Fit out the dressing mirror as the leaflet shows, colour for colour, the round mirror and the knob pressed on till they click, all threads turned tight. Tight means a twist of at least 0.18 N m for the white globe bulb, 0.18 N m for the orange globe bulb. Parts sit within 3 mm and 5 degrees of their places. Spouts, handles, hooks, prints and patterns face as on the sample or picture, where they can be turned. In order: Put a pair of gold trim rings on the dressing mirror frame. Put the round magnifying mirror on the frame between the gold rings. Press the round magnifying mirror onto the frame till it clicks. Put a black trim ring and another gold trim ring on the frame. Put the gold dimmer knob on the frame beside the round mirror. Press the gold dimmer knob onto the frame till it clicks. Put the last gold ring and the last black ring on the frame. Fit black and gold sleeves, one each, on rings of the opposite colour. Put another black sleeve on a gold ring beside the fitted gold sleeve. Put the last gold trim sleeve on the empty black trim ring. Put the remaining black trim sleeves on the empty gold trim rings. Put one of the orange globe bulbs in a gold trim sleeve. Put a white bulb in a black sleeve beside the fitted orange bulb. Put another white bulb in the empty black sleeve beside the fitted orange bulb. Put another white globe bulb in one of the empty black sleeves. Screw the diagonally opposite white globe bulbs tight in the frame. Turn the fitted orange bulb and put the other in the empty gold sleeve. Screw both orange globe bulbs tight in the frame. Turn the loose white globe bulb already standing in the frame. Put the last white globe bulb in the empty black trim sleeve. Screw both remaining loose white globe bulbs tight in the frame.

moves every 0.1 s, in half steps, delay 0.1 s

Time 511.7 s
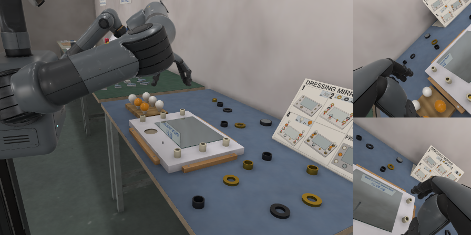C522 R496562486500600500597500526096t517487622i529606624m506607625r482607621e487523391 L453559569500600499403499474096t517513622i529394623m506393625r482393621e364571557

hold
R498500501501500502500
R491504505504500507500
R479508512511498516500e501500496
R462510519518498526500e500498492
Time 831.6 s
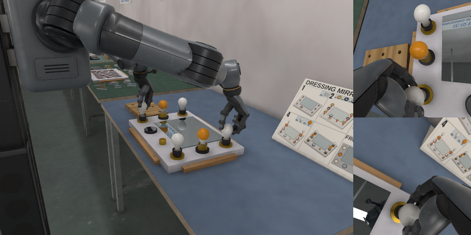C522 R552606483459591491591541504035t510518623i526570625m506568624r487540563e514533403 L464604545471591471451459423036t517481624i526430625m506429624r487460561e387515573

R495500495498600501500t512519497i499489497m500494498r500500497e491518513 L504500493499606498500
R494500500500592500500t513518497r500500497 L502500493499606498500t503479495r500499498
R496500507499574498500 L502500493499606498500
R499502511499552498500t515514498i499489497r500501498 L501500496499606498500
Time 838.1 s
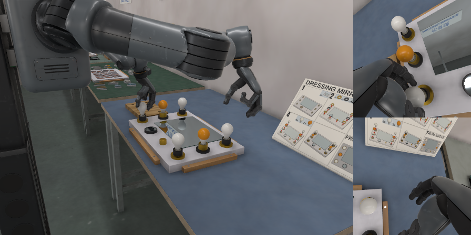C522 R554577464459591504587540473068t516505624i527589625m506589624r487540566e514523385 L464604545467591476439459432041t517484624i526426625m506426625r487460567e387515573

L502500499500524500500i499508500m500501500
L501500496500548500500t500495500i500504499m500502499
L500500492500574500500t501486498i500506498m500505498r500500497
L499500490499594498500t501479496i499509497m500509497
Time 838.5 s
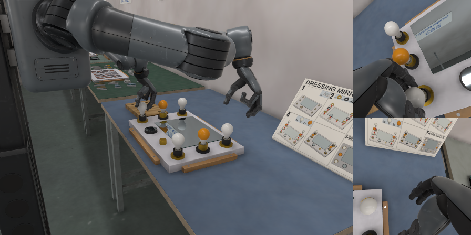C522 R555577464459591504587540473068t516505624i527589625m506589624r487540566e514523385 L465605545461591485424459450038t517484624i526430625m506429625r487460567e387514573

L500500492499600498500t501480496i499511497m500509497r500500497
L498500492501602498500t501479496i499513497m500511497r500500497e502482501
L498500492501604498500r500500497e507480502
L496500495499604498500t502479496r500500497
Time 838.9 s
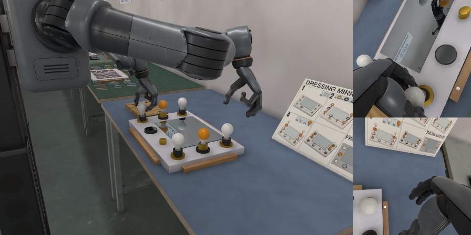C522 R554577464459591504587540473068t516505624i527589625m506589624r487540566e514523385 L464605544462591516410459516036t517482624i526431625m506430625r487460562e387510574

L495500495499602498500r500500497
L495500497501602498500
L496500499502602499500r500499497
L494500500500602500500
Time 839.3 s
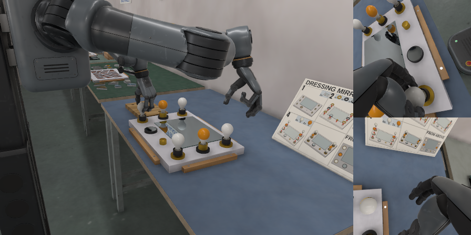C522 R554577464459591504587540473068t516505624i527589625m506589624r487540566e514523385 L464605543484591538448459575035t517483624i526431625m506430625r487459559e389508574

L494500502500602500500
L495500504499602498500r500499499
L495500505499602498500
L495500505500604500500
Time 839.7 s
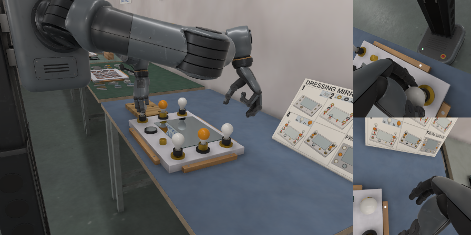C522 R554577464459591504587540473068t516505624i527589625m506589624r487540566e514523385 L463605543515591539515459590035t518482624i526431625m506430625r487458557e391507574

L498502507502604499500
Re500502500 L498502507502602499500e519498501
Re502494499 L500500508500604500500
L502500508501604502500
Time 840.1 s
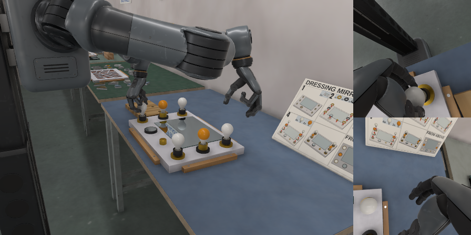C522 R554577464459591504587540473068t516505624i527589625m506589624r487540566e515523385 L462605544538591517574459554035t518482624i526431625m506430625r486458557e394507574

L502502508502602499500
L504500507502600499500
L505500505502582499500
L505500503500562500500
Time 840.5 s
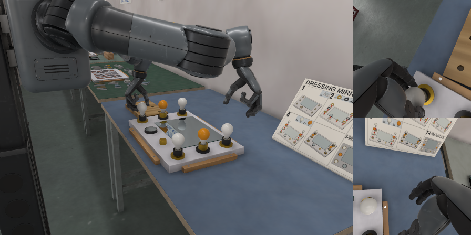C522 R554577464459591504587540473068t516505624i527589625m506589624r487540566e515522385 L462605545539591487591459489035t518482624i526431625m506430625r486458557e395507574

L504500499500536500500
hold
hold
Lt500484497i499509498m500508497
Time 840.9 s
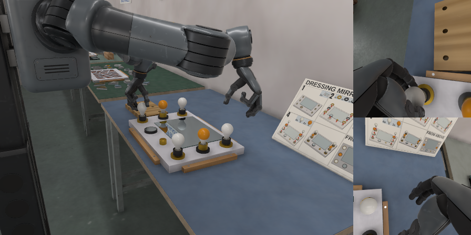C522 R554577464459591504587540473068t516505624i527589625m506589624r487540566e515522385 L462605545535591478586459470037t517483624i526430625m506429625r486458556e395507574

L501498498t500495499i500503499m500503499
Lt500501500i500499500m500499500
Lt500501500i500499500m500499500
L501500498t500502500i500499500m500499500
L501500498500496500500t500502500i500499500m500498500
L499500496500476500500t500505500i501494500m500493500r500501502
L498500494500452500500t500507500i501488499m500489499r500501505
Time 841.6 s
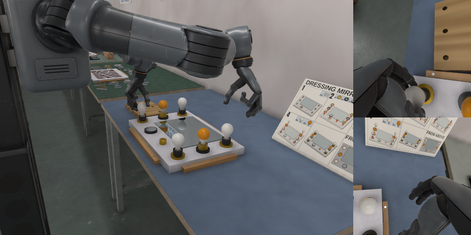C522 R554577464459591504587540473068t516505624i527589625m506589624r487540566e515522385 L463605545536591480587459473042t517485624i526427625m506426625r486458557e395508574

L498500494501428502500t500503500m500492499r500502506e504498499
L498500494501410502500t499500500i500496500m500497500r500501506
L500500494500402500500i500501500r500501505
L500500494498402501500m500501500
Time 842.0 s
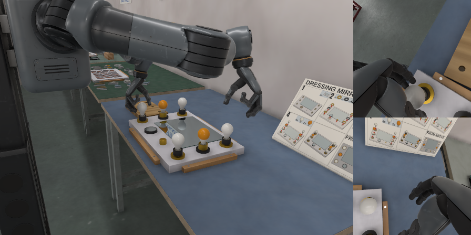C522 R555577464459591504587540473068t516505624i527589625m506589624r487540566e515523385 L463605544541591503588459524055t517489624i527417625m506417625r487460564e395508574

L502498493498400501500t500499500r500500502
L502500493500402500500
L505500495501402502500e492494500
L507500494498402501500
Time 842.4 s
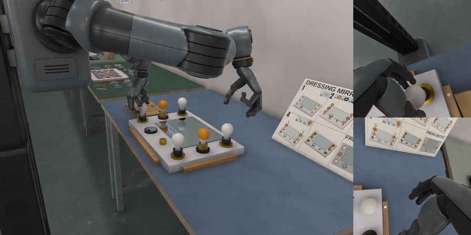C522 R554577464459591504587540473068t516505624i527589625m506589624r487540566e515522385 L463605544528591531547459578054t517488624i527418625m506418625r487460566e392507574

L507500496498402501500
L506500498498400501500
L508498500498402501500
L508500500500402500500
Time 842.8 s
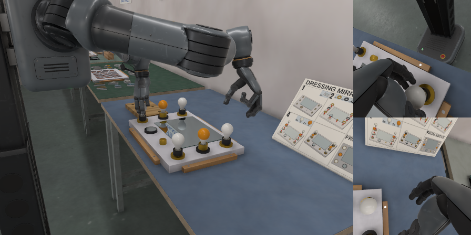C522 R554577464459591504587540473068t516505624i527589625m506589624r487540566e515522385 L464605544499591541481459589053t517488624i527418625m506418625r487460566e390508574

L506500500500402500500
L505498503498402501500
L505500505498402501500e491506498
L505500505500400500500
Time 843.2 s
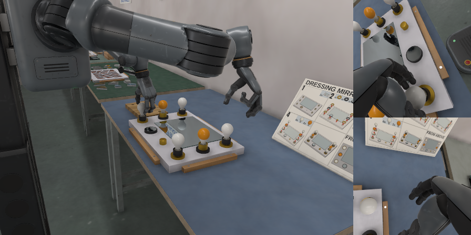C522 R555577464459591504587540473068t516505624i527589625m506589624r487540566e515522385 L464605544471591530425459553053t517488624i527418625m506418625r487460566e387510574

L504498505500400500500
L502500506498400501500
L500500508498402501500
L500500508501406502500e504508501
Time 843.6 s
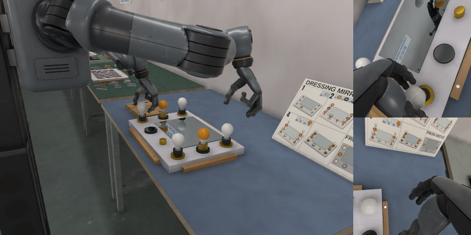C522 R555577464459591504587540473068t516505624i527589625m506589624r487540566e515522385 L464605544459591502410459487053t517488624i527418625m506418625r487460566e386513573

L500500506501418502500
L499500504500440500500
L498500501500468500500
hold
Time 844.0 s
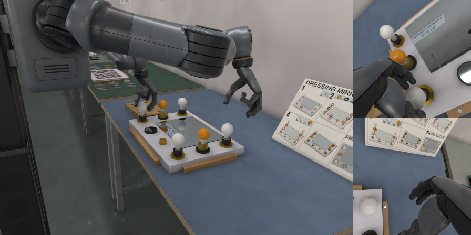C522 R555577464459591504587540473068t516505624i527589625m506589624r487540566e515522385 L464605545463591481429459442053t517488624i527418625m506418625r487460566e387514573

hold
hold
L500502500500500500500t500498500i500503500m500503500
L499502498t500495500i500505500m500505500
Li500505500m500505500
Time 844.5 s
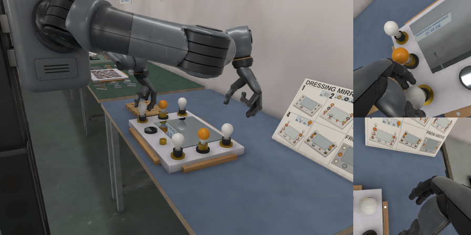C522 R555577464459591504587540473068t516505624i527589625m506589624r487540566e515522385 L464605545464591480430459441051t517487624i527420625m506420625r487460566e387514573

L500498500t500496500i500505500m500505500
Lt500496500i500505500m500505500
L500500500500504500500t500496500i500505500m500505500
L502500499500524500500t500501500i500505500m500505500
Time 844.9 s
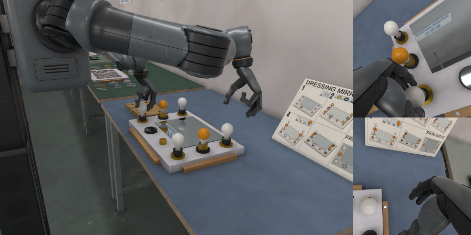C522 R554577464459591504587540473068t516505624i527589625m506589624r487540566e515522385 L464605545464591480430459441040t517483624i526426625m506426625r487460566e387514573

L501500498500546500500i500505500m500501500
L500500494499570498500t500494499i500501499m500501499
L500500492499590498500t500485498i500504499m500504499r500500498
L500500492499598498500t501479496i499507499m500508498r500500497
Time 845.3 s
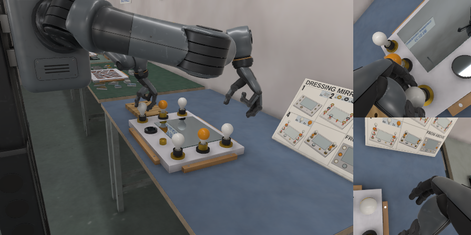C522 R555577464459591504587540473068t516505624i527589625m506589624r487540566e515522385 L464605544459591496412459475038t517483624i526429624m506428624r487460566e386512573

L498500492501600498500t501479495i499509498m500509497r500500497
L498500492501600498500t502478495i499510498m500510497r500500497
L498500494500598500500r500500497e511482503
L496500495500600500500r500500497
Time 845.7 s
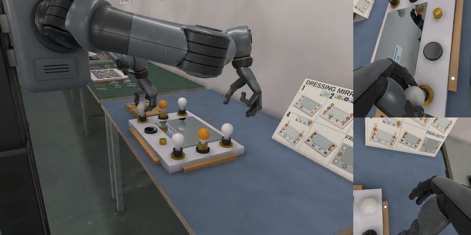C522 R554577464459591504587540473068t516505624i527589625m506589624r487540566e515522385 L464605544468591526419459541036t517481623i526429625m506429624r487460562e387509574

L495500497499600498500r500500497
L495500497499600498500
L496500499502598499500r500499498
L496502499502598499500
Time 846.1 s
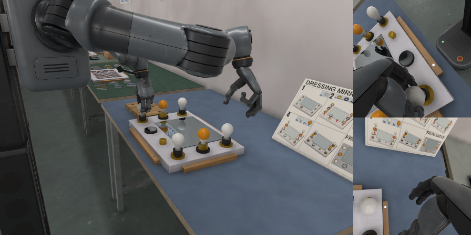C522 R554577464459591504587540473068t516505624i527589625m506589624r487540566e515522385 L463605544494591541469459586036t517481623i526429625m506429625r487460559e390508574

L494502502500600500500
L495500504500600500500t500479496r500499499
L495500504500600500500
L497502505500600500500
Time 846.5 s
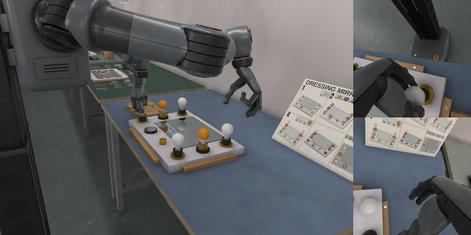C522 R554577464459591504587540473068t516505624i527589625m506589624r487540566e515522385 L463605544524591534536459584036t517481624i526429625m506429625r487458558e392507574

Re500502500 L497502505500598500500r500499499e519498501
L500502506502600499500
L500502506502600499500
L502502506500600500500
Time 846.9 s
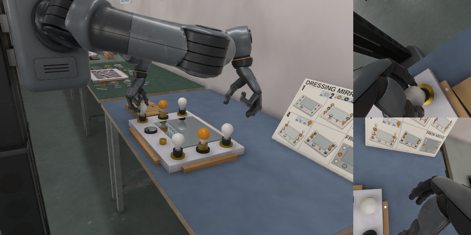C522 R554577464459591504587540473068t516505624i527589625m506589624r487540566e515522385 L462605545541591509584459536035t517481624i526429625m506429625r486457557e394507574

L502502506500596500500
L503500503502580499500
L502500501502560501500
L502502499502534499500
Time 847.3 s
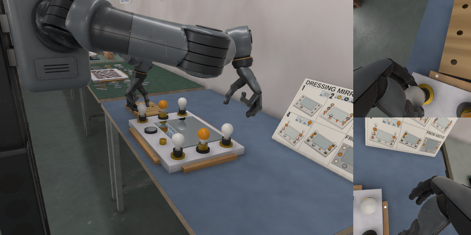C522 R554577464459591504587540473068t516505624i527589625m506589624r487540566e515522385 L463605545538591482589459478035t517481624i526429625m506429625r486457557e396507574

hold
L499500496500500500500
hold
hold
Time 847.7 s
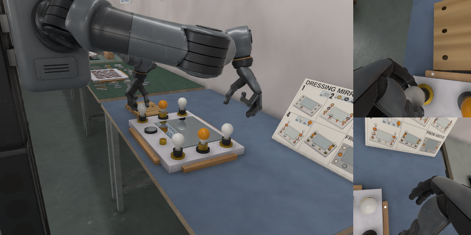C522 R554577464459591504587540473068t516505624i527589625m506589624r487540566e515522385 L463605545536591479586459470035t517481624i526429625m506429625r486457557e396507574

L499500498t501484497i500507499m500507498
Lt500495499i500503499m500503499
Lt500501500i500499500m500499500
Lt500501500i500499500m500499500
Lt500501500i500498500m500498500
L499500498500496500500t500502500i500498500m500498500
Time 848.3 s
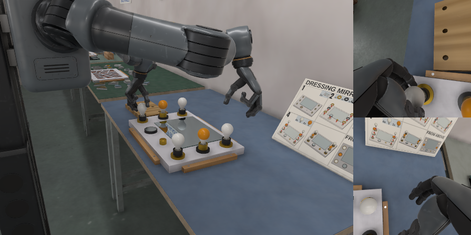C522 R554577464459591504587540473068t516505624i527589625m506589624r487540566e515522385 L463605545536591479586459470040t517483624i526427625m506427625r486457557e396508574

L499500496500476500500t500505500i501493500m500494500r500501502
L499500496500452500500t500507500i501492500m500492500r500501505
L498500494500426500500t500504500r500502506e500494500
L498500494499406502500t500501500r500502506
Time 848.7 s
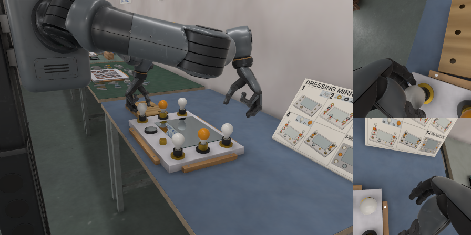C522 R555577464459591504587540473068t516505624i527589625m506589624r487540566e515522385 L463605544541591493591459501053t517489624i527419625m506419625r487459561e396507574

L500500494499400502500t500499500r500501505
L502500491500396500500
L502500493500396500500
L504500493498396501500r500500501
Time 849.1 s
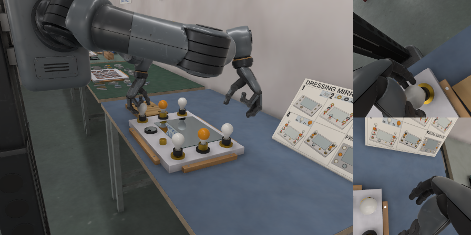C522 R555577464459591504587540473068t516505624i527589625m506589624r487540566e515522385 L463605544535591523565459564053t517488624i527419625m506418625r487460566e394508574

L505498495498396501500
Re500502500 L507498496498396501500e489494499
L508500498499398502500
L508500498501396502500
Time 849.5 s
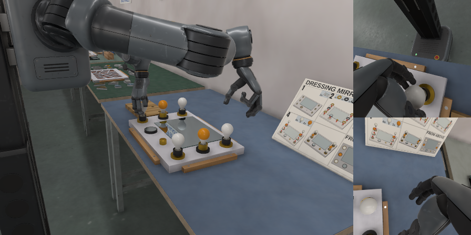C522 R554577464459591504587540473068t516505624i527589625m506589624r487540566e515522385 L464605544508591541500459591053t517488624i527419625m506418625r487460567e391507574

L506500498500398500500
L506498500498398499500
L507498502498396501500
L507500504498398501500
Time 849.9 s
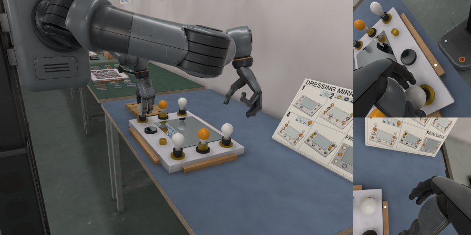C522 R554577464459591504587540473068t516505624i527589625m506589624r487540566e515522385 L464605544477591534436459565053t517488624i527419625m506418625r487460567e388509574

L505500505500396500500
L504500505501396502500e496510499
L502500506498396501500
L502500508500396500500
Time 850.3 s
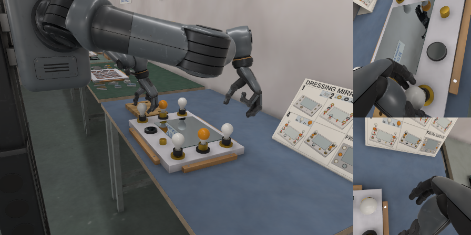C522 R555577464459591504587540473068t516505624i527589625m506589624r487540566e515522385 L464605544459591508409459500053t517488624i527419625m506418625r487460567e387511574

L500500508501396502500
L498500509500400500500e506508500
L498500507500416500500e504504501
L499500504500438500500
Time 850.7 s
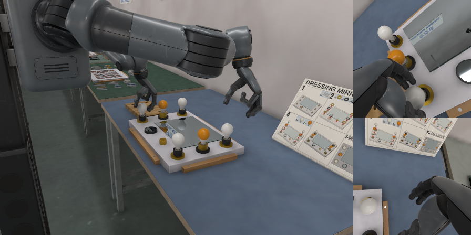C522 R554577464459591504587540473068t516505624i527589625m506589624r487540566e515523385 L464605545464591480431460440053t517488624i527419625m506418625r487460567e387514574

L498500501500466500500
L498500501500488500500
hold
hold
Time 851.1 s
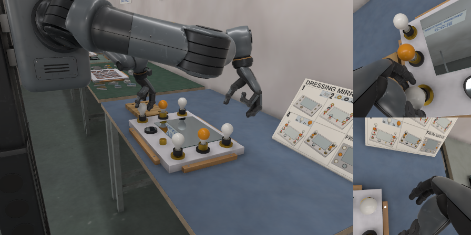C522 R554577464459591504587540473068t516505624i527589625m506589624r487540566e515523385 L464605545468591474442460429053t517488624i527419625m506418625r487460567e387515573

Lt500497500i500503500m500503500
L501502498t500495500i500505500m500505500
Lm500505500
L500500500t500496500i500505500m500505500
Lt500496500i500505500m500505500
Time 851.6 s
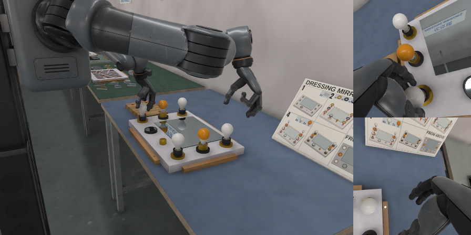C522 R555577464459591504587540473068t516505624i527589625m506589624r487540566e515523385 L464606545468591474442459430044t517484624i526424625m506424625r487460567e387515573

L500500500500504500500t500501500i500505500m500505500
L502500499500526500500i500505500m500505500
L501500498500550500500i500505500m500503500
L500500494500576500500i499505500m500500499
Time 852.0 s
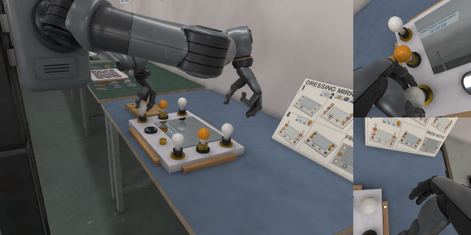C522 R555577464459591504587540473068t516505624i527589625m506589624r487540566e515523385 L464606545463591481429459442040t517485624i526429625m506429625r487460567e387514573

L500498492499596498500t500494499i500502499m500502499
L499498490499604498500t501486498i500505498m500506498r500500498
L497500490501604498500t501479496i499509497m500510497r500500497
L498500492501604498500t501480496i499510498m500510497r500500497
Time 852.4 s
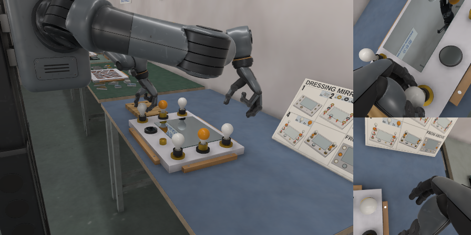C522 R554577464459591504587540473068t516505624i527589625m506589624r487540566e515523385 L464606544460591511409459507037t517483623i526430624m506429624r487460565e387512574

L496500493500606500500t501480496i499511498m500510497r500500497
L494500493500606500500m500510497r500500497
Re500502500 L495500495499606498500r500500497e513482502
L493500498501608498500r500500497
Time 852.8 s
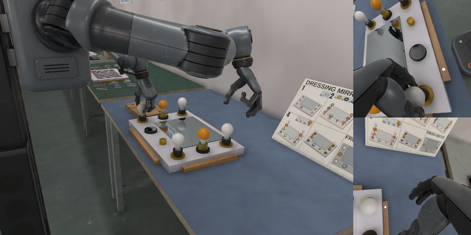C522 R555577464459591504587540473068t516505624i527589625m506589624r487540566e515523385 L464606544480591536441459570036t517483623i526431625m506430624r487460561e388509574

L494500500501608498500
L492500502500606500500r500499498
L493500504500606500500
L495500504502608499500
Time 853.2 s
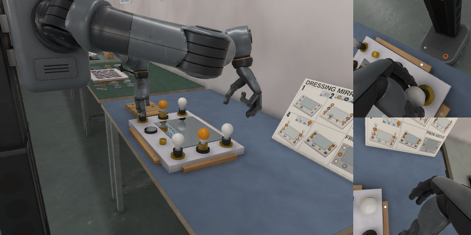C522 R554577464459591504587540473068t516505624i527589625m506589624r487540566e515523385 L463606544513591539510460591036t517482623i526430625m506430625r487459558e391507574

L495500505502606499500r500499498
L496500507502606499500
Re500500500 L496502507502604499500e517498501
L498502507501588502500t494481496i499512497r500499500
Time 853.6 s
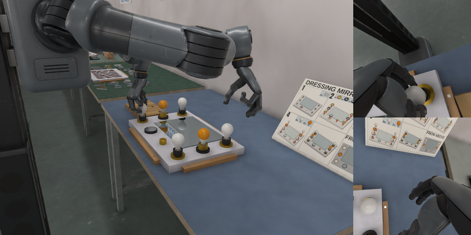C522 R554577464459591504587540473068t516505624i527589625m506589624r487540566e515523385 L463606544538591519571459557034t526481623i526429625m506431625r487458556e394507574

L498502507501566502500t488482497
L501502504501540502500
Lt484484496m500510496
hold
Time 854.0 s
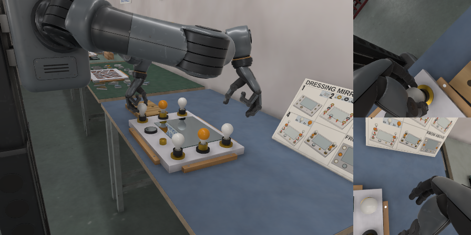C522 R554577465459591504587540473068t516505624i527589625m506589624r487540566e515523385 L462605545541591507585459534031t527479623i525431624m506430625r486457557e394507574

Lt483485496m500511496
Lt491489498i500507498m500509497
R501500498 L505502495t496496499i500502499m500503499
L504500493t500501500i500499500m500499500
Li500499500m500499500
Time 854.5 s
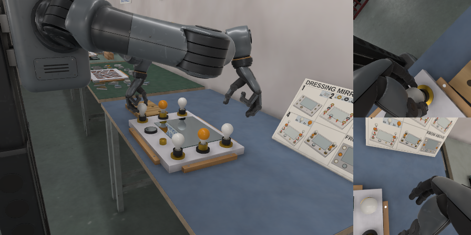C522 R554577464459591504587540473068t516505624i527589625m506589624r487540566e515523385 L462605545541591507585459534033t528479623i526430624m506429625r486457557e395507574

L503500495t498502500i500499500m500498500
R500500500 Lt498503501i500498500m500498500
Lt496507501i501493500m500493500r500501501
L499496498t492514501i501485500m500488500r500501505
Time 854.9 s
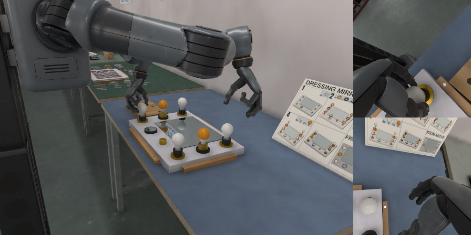C522 R554577464459591504587540473068t516505624i527589625m506589624r487540566e515523385 L462605544541591506586460532039t527482623i526427625m506426625r486457557e395507574

L498492501t492514500i501484500m500486499r500502506
L498480501t494508500i501491500m500491499r500502506
R499500502 L497466503502498499500t497502500r500501505
L492448509502488499500t498499500m500499500
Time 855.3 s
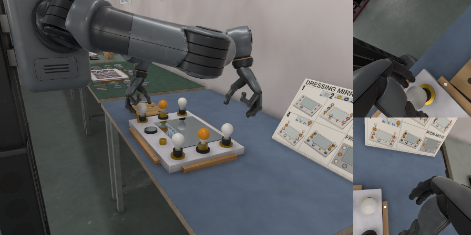C522 R554577464459591504587540473068t516505624i527589625m506589624r487540566e515523385 L462602544541591506586460532067t519496624i527412625m506412624r487460564e393505574

L485438515500478500500r500500502
L476434526500466500500t499500500
R499500498 L466438535500458500500
L463444540500456500500
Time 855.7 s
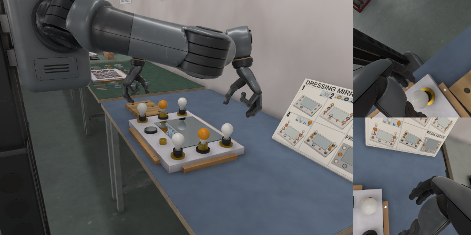C522 R554577465459591504587540473068t516505624i527589625m506589624r487540566e515523385 L458589549539591515577459548067t517495624i527412625m506411624r487460566e383495571

L465448539499458502500
L473460530499466502500
R502500499 L482470524500474500500
L491486511
